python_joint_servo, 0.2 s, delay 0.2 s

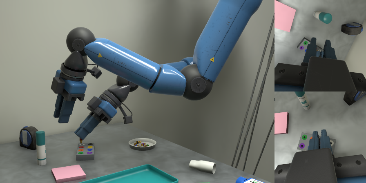R joints -45 31 55 1 -39 -2, 568 276 61, 51 53 -68, 72 -69 0, 7. L joints 22 19 97 12 -99 39, 580 366 138, 35 -8 -93, 78 -52 33, 20. Torso joints 704. Camera 66 1224 390, 31 -93 -18, -95 -32 0
right.servo_j([-0.784, 0.534, 0.965, 0.025, -0.681, -0.032])
right.gripper.move(0.007)
left.servo_j([0.378, 0.336, 1.702, 0.205, -1.730, 0.689])
left.gripper.move(0.020)
torso.move(0.704)

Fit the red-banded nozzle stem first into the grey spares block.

right.servo_j([-0.791, 0.534, 0.945, 0.011, -0.654, -0.021])
right.gripper.move(0.000)
